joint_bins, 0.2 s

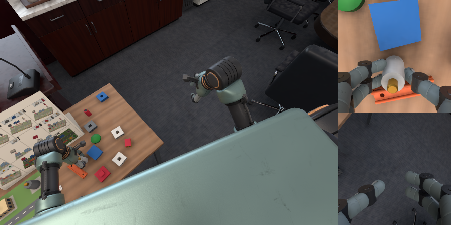R joints -6 17 139 15 -104 43, 425 -267 304, 45 0 -89, 77 -50 39, 27, tips 0 -23 145, 12 22 146, -12 22 146. L joints 0 13 85 13 -85 18, 413 326 37, 0 0 -100, -94 -33 0, 21, tips 0 19 144, 12 -19 146, -12 -19 146. Torso joints 888. Base. Camera 112 -24 830, 43 -18 -89, -38 -92 0

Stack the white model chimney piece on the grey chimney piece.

128 128 128 128 128 128 55 128 128 128 128 128 128 128 128 128 125 137 141 137 119 131 12 128 129 128 128 127 128 128 127 128 128 128 128 128
